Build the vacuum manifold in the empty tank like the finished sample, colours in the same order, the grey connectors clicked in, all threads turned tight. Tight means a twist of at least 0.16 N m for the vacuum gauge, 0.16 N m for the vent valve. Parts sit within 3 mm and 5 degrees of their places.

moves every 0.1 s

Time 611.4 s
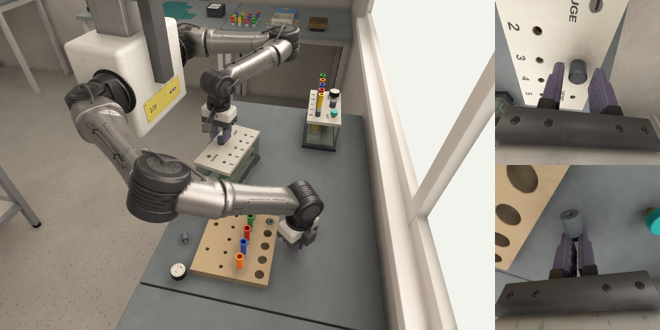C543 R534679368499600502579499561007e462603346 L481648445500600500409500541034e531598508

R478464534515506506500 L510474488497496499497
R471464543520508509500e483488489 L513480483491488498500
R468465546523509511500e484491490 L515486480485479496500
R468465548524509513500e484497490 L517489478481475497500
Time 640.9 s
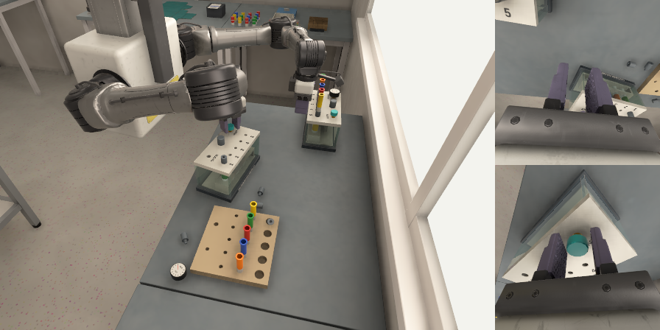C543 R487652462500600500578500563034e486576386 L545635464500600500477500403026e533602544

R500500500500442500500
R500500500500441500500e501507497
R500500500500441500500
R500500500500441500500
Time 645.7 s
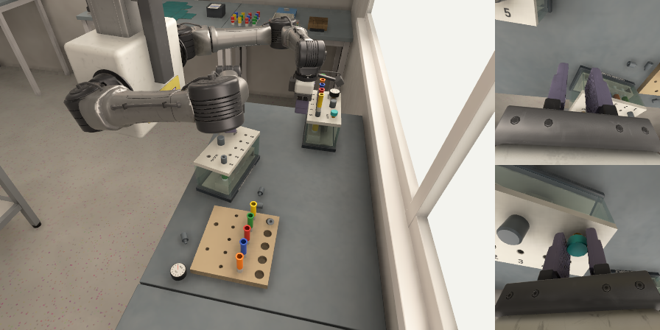C543 R487653462500600500501500600024e487582384 L545635464500600500477500403026e533602544

R500500500500556500500
R500500500500557500500e498490503
R500500500500557500500
R500500500500545500500
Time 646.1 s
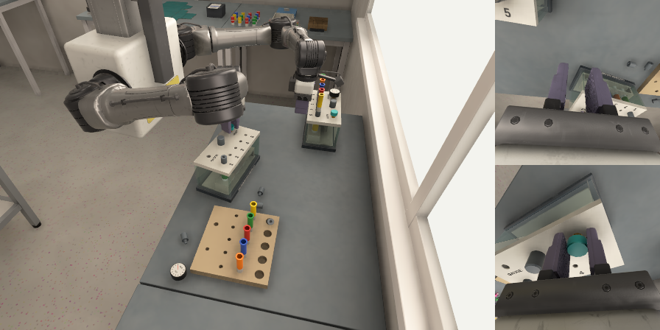C543 R487653462500600500573500569025e486578385 L545635464500600500477500403026e533602544

R500500500500523500500
hold
hold
R500500500500501500510
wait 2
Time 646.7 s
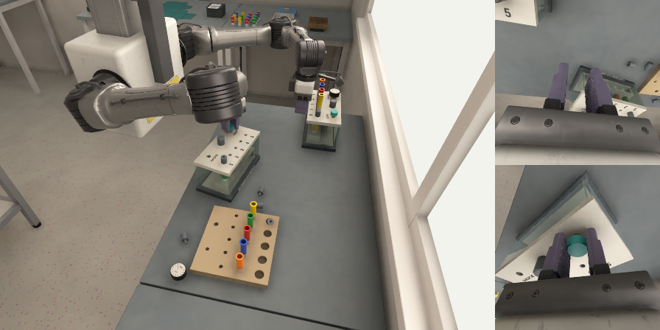C543 R487653462500600500580500561024e486577385 L545635464500600500477500403026e533602544

hold
hold
hold
hold
hold
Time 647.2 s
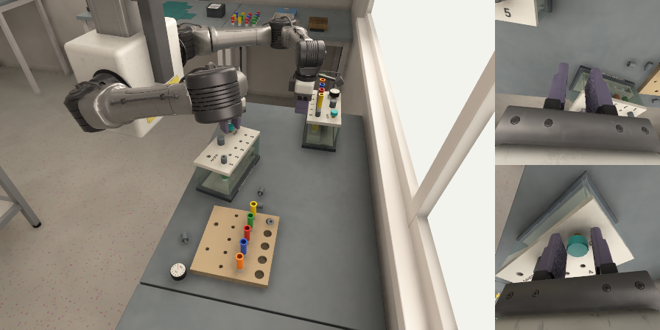C543 R487653462500600500580500560034e486577385 L545635464500600500477500403026e533602544

R500492500
R500484500
R500476500
R500472500
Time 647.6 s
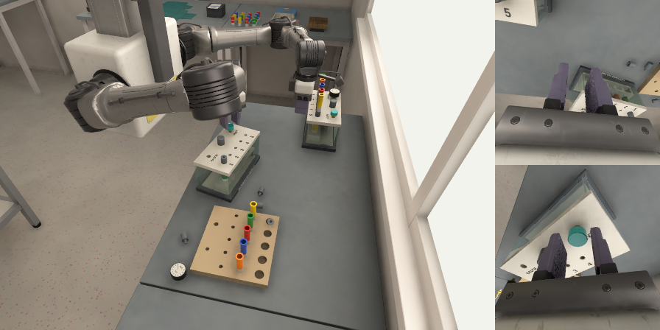C543 R487647462500600500580500560034e484574384 L545635464500600500477500403026e533602544

R500475500
R500482500
R501491500
R500497500
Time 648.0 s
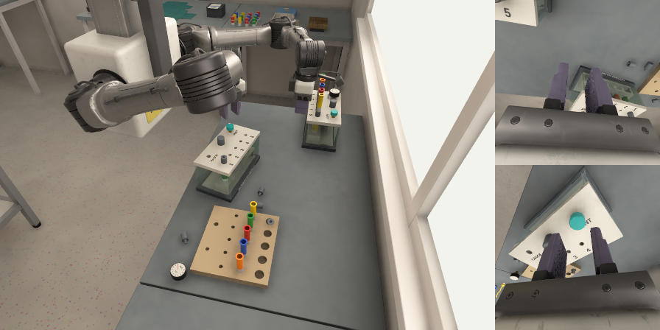C543 R487638462500600500580500560034e482570383 L545635464500600500477500403026e533602544

hold
hold
B500500499
B500504491
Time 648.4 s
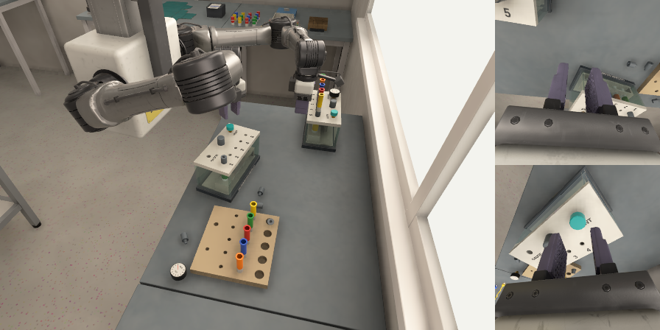C543 R487638462500600500580500560034e482570383 L545635464500600500477500403026e533602544

B499510477
B497516460
B496521447
B496526437
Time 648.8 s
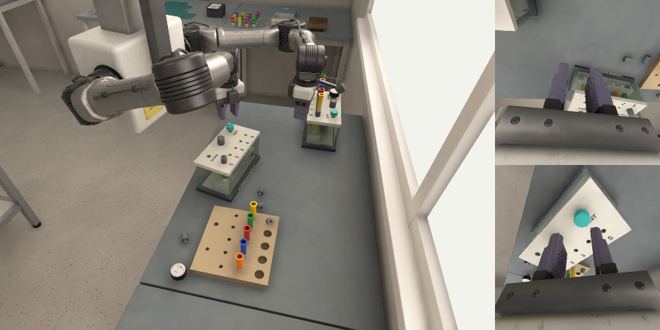C543 R485638460500600500587500549034e473570382 L543635454500600500465500406026e541602537

R501500500 B494528432
B492528431
B491525434
B491521442
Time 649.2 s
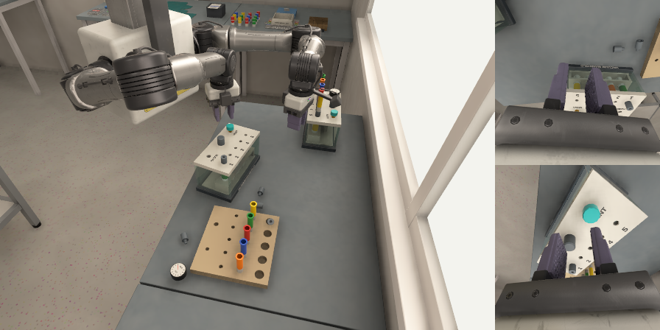C543 R482638458500600500595500530034e454570384 L537635441500600500447500415026e551602522

B492516455
B495511471
B498505487
hold
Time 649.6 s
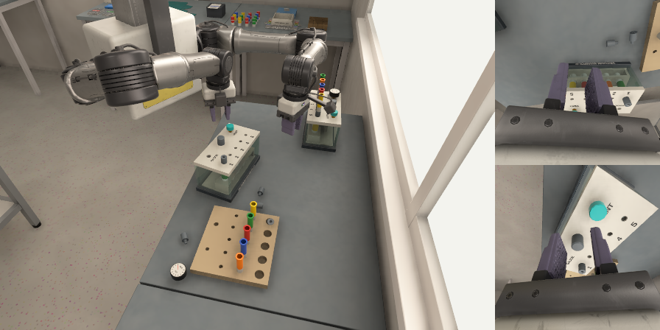C543 R480638457500600500597500523034e444570387 L534635436500600500441500420026e555602514

hold
hold
hold
hold
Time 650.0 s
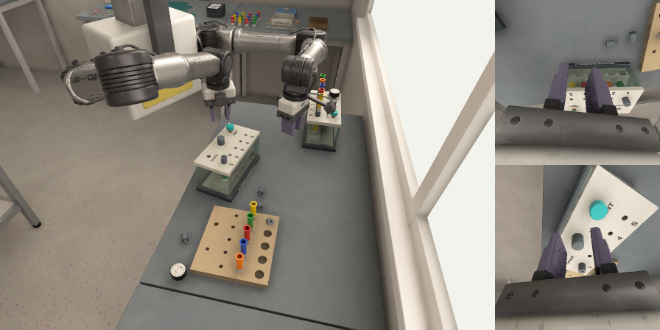C543 R480638457500600500597500523034e444570387 L534635436500600500441500419026e554602514

hold
R505502489499495500484
R511505477499489500500
R518508463498482501500
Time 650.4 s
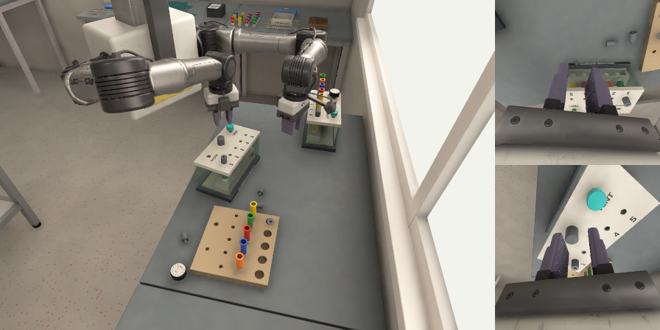C543 R483640451500600499594500534024e442572384 L534635436500600500441500419026e554602514

R523510452497477501500
R526512446497474501500
R526513445497473501500
R526518446497473502500
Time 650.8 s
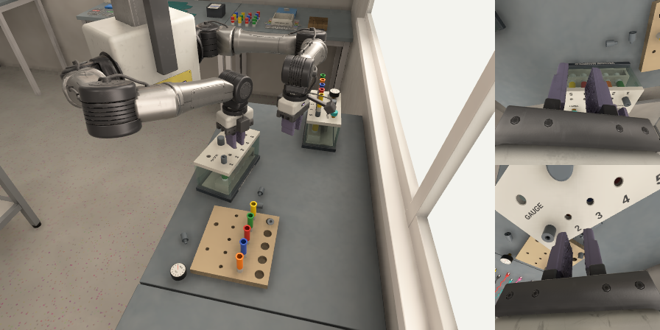C543 R494645428499600495574504567018e437580376 L534635436500600500441500419026e554602514

R525524448497473502500
R522534455497472502500e500523494
R517544463497473502500e504524497
R512551474497474503500
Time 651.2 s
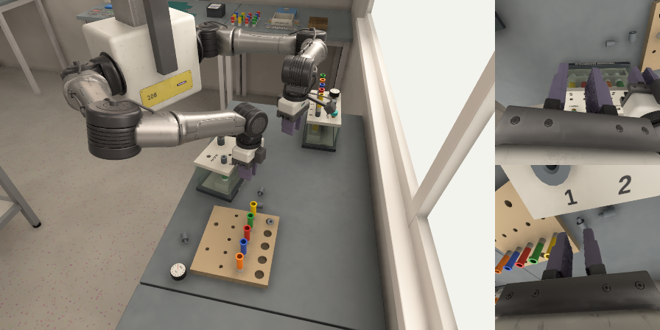C543 R503661410498600491542509590018e437590373 L534635436500600500441500419026e554602514

R507553484498475503500
R503544492498481502500
R501530497499488501500
R501514500
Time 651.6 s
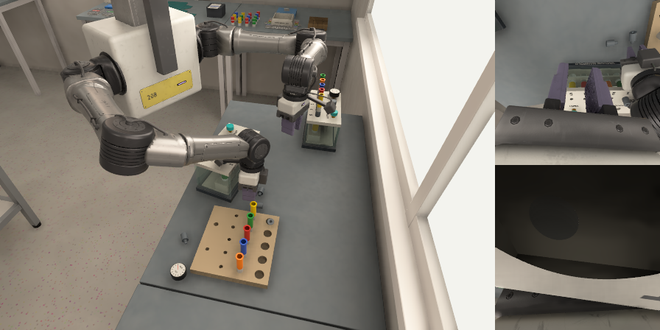C543 R504678407497599488519512597018e439601374 L534635436500600500441500419026e554602514

hold
hold
hold
R500508499
R500515498
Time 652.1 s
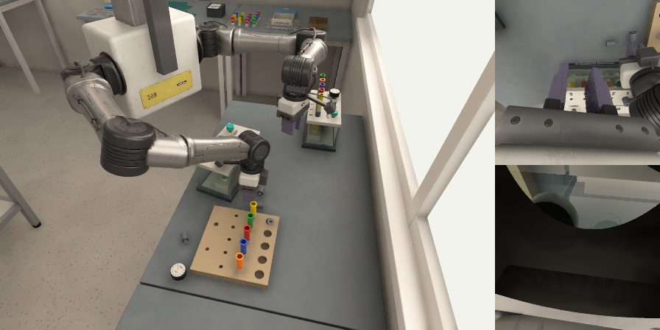C543 R504679407497599488519512597018e440602374 L534635436500600500441500419026e554602514

R499518498
R499515499
R500509499
hold
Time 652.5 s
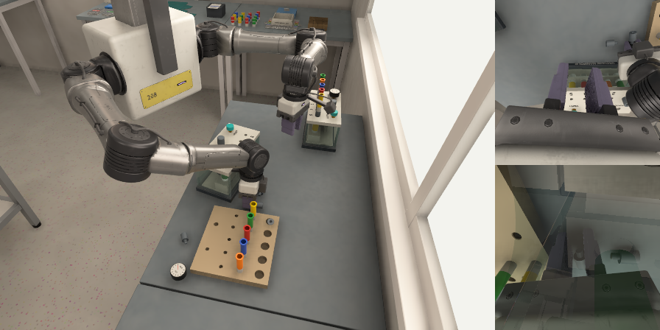C543 R504685406497599488519512597018e440606374 L534635436500600500441500419026e554602514

R500501500
R500500500500500499482
hold
hold
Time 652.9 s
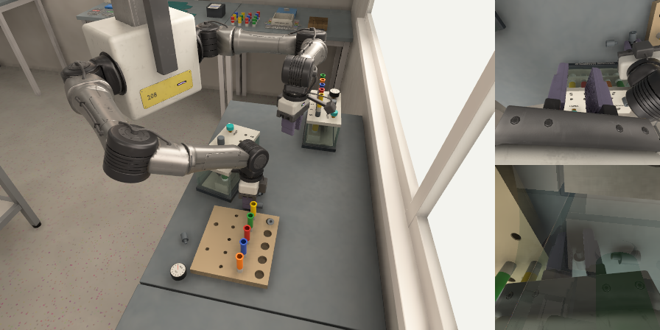C543 R504685406498599488519512597018e440606374 L534635436500600500441500419026e554602514

R500500500
hold
hold
hold
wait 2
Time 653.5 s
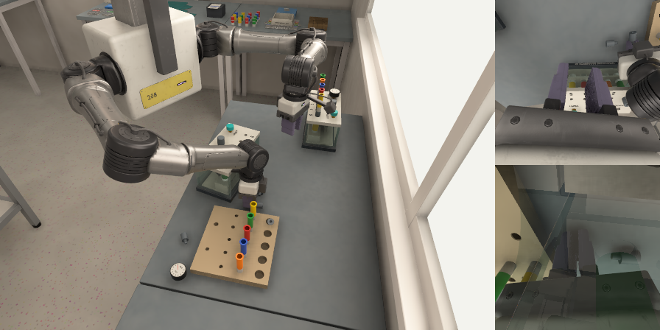C543 R504685406498599488519512597007e440606374 L534635436500600500441500419026e554602514

hold
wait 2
R500489500501498497500
R501476500502496492500
R502460500503493486500
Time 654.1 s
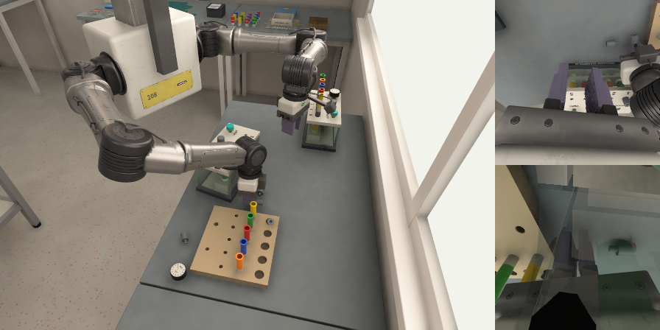C543 R504680406504599490517510598007e437604372 L534635436500600500441500419026e554602514

R503449501504491481500e469475484
R503442501504489478500e461474482
R502441500504489476500e459479484 L499500499500500501506
R500442500503490477500 L493500492499498505500
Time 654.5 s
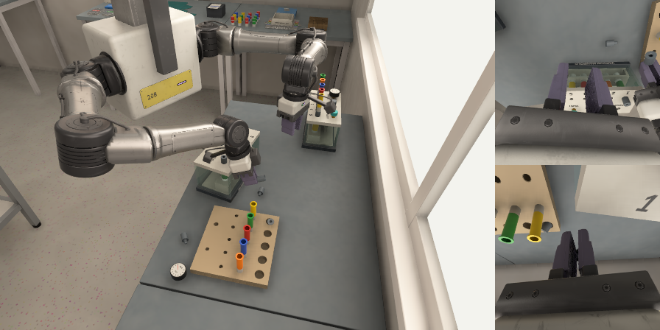C543 R505656406536593498503500600007e422594365 L534635436499600500441499419026e554602514

R496448499502491479500 L486499483499496511500
R492462498501493483500 L478498473499494519500
R489479496501495487500 L471498464498493525500
R486496495501495489500 L467498460499492528500
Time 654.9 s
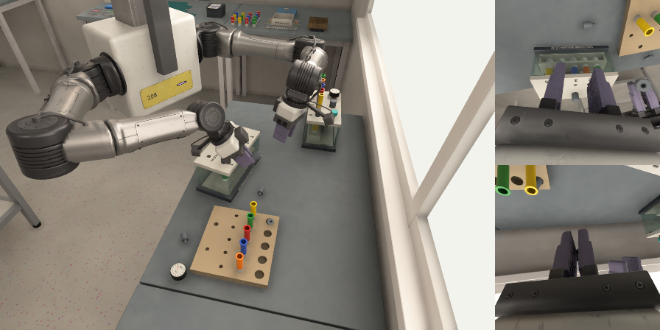C543 R502640406558581505492499600007e407591360 L525634425474596496450483415032e552607505

R484508495500496489500 L466497460500491528500e485519467
R489516497500496490500 L466499461501492528500e484518471
R495519499500497491500 L467502466501493526500
R499513500500498495500 L474506477501495520500
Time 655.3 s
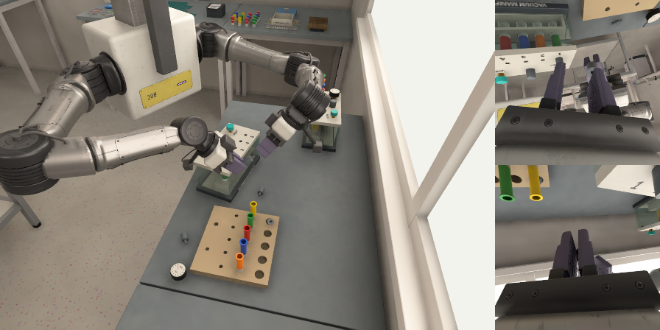C543 R498645404569571509486500599007e397600357 L511634408438578492471467410032e545615492

L482508489500497512500
L491505496500498505500
hold
L500500500500500500500
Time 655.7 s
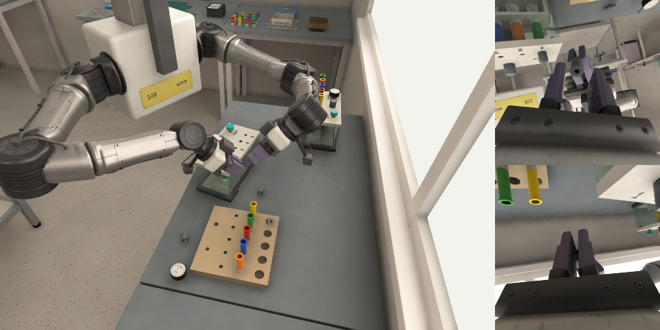C543 R498646404570571510486500599007e396601357 L506636405430571490477465409032e543620490

hold
L499501500
L495505500499500500500
L490510500
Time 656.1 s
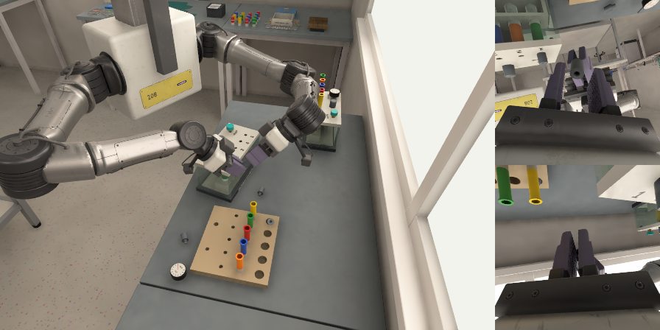C543 R498646404570571510486500599007e396601357 L504637405430571489477464409032e543621490

L488512500
L489510499
L494506499
hold
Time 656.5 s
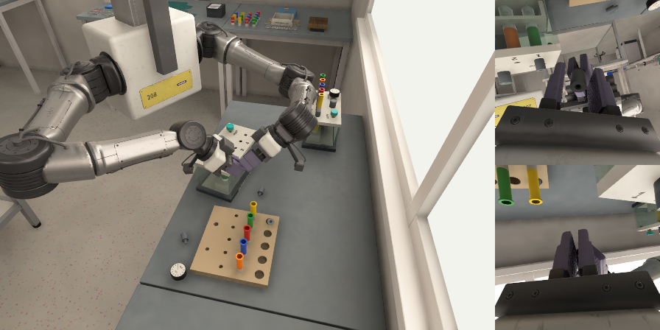C543 R498646404570571510486500599007e396601357 L501641405430571490477464409032e542624489

hold
L500500500500500500468
hold
hold
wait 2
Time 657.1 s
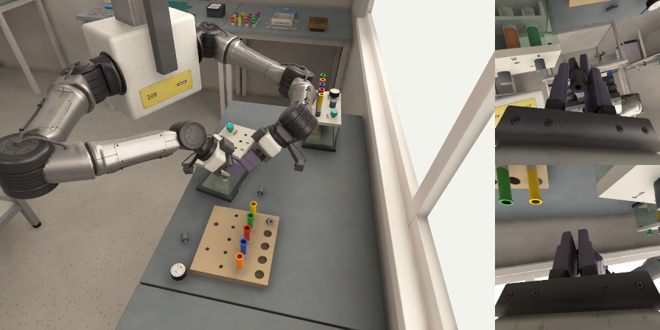C543 R498646404570571510486500599007e396601357 L501641405430571489477464409020e542624489

hold
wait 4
R500500500500500500517
hold
hold
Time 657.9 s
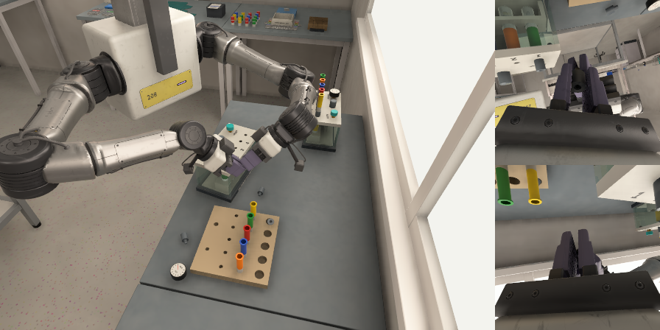C543 R498646404570571510485500599008e396601357 L501641405430571489477464410018e542624489

hold
hold
hold
hold
hold
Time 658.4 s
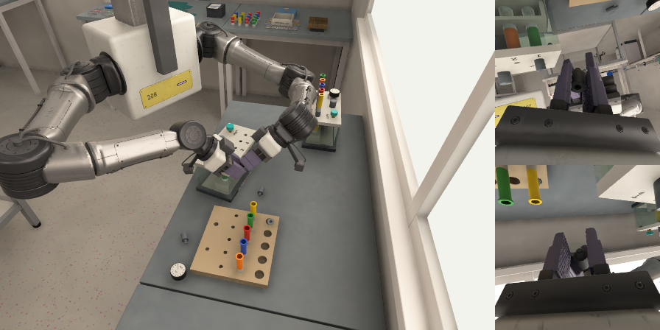C543 R498646404570571510486500599024e396601357 L501641405430571490477464409018e542624489

R492493498 L506493502
R484488494e480489499 L511487505
R477493482497498503500 L506489512499501496500
R472503469494495508532 L496497520498504490500e510490514
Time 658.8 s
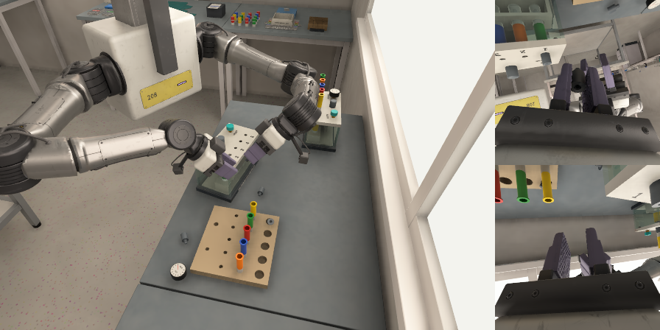C543 R490643399568573509483503599024e389597357 L503637409433573489475464410018e544622492

R469516457490490514500 L486504526497508482500e510484513
R468525448487485518500 L481509530496511475500
R469528444487483521500 L479511531497513471500
R468528444488482522500 L479512532498514471500
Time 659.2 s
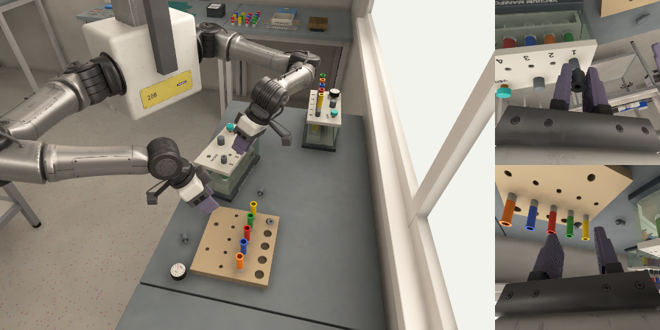C543 R477654376544590507461512591046e379595357 L495641421463593494449475418018e547614496

R468529444489481522500e498500500 L480514530500515471500
R468529444490480522500e504500500 L482516527501514473500
R470529447492480521500e509502499 L489517518501511480500
R472530452494482520500 L495516509501507487500
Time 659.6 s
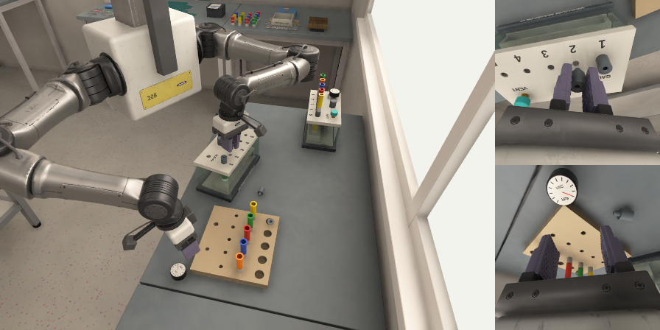C543 R464666353513599503434507574056e379596357 L488648431497600499429497429018e546607492

R482528468495486516500 L499509503501503494500
R491524483497491510500 L500504501
R497514494498496505500
L500500500
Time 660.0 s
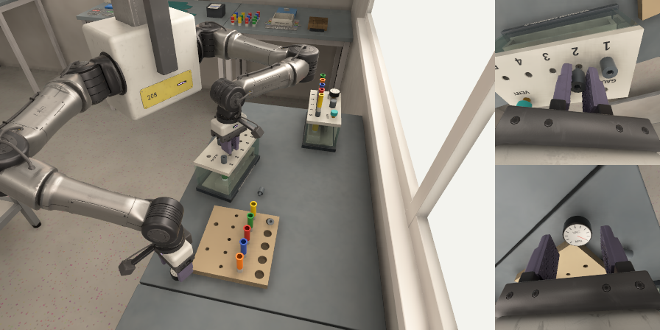C543 R460674346500600500425500566056e384599357 L488650432500600500428500430018e545607491

hold
hold
hold
hold
R500508500 L500502500
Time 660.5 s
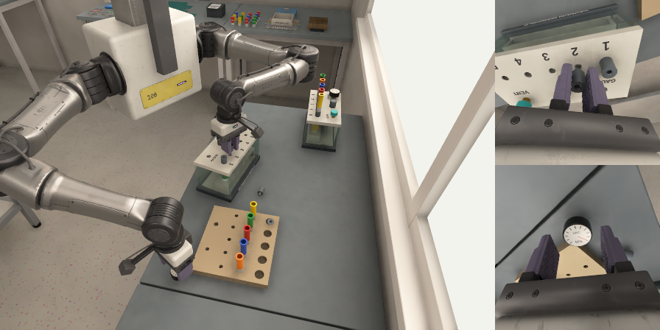C543 R460674346500600500425500567056e384599357 L488650431500600500428500430018e545607491

R500515500 L499504499501499500500
R500518500 L499505500501492500500
R501516500500499500480 L500505500500485500500
R501510501 L500504500500481500500
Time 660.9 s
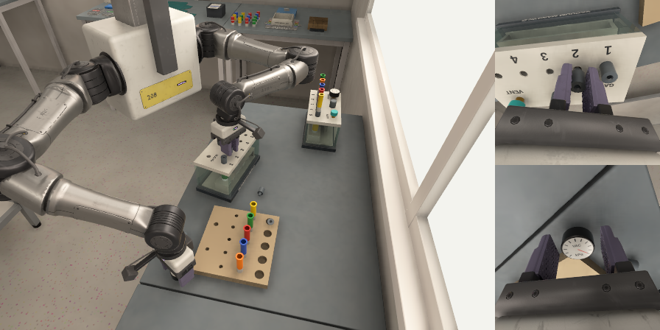C543 R460681346500600500425500566056e386602357 L488652431500600500437500423018e545608490

R500503501500500500500 L500503500500481500500
L500503500500481500500
L500503500500481500500
L500502500500481500500e500498500
